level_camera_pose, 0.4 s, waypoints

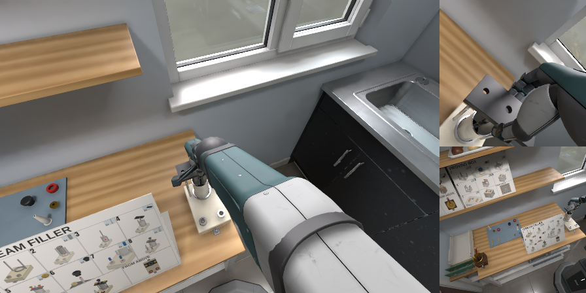R -71 548 321, -1 100 0, -38 0 92, 53, tips 15 11 124, 21 78 125, 4 79 125. Base. Head 72 54. Camera 787, 0 81 58, 100 0 0
R482637330499600500462500592053t500500500i500500500m500500500 B500500500 E500500

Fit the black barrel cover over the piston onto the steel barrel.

R482644330499600500462500593038t501517498i500489499m500494499 E499500
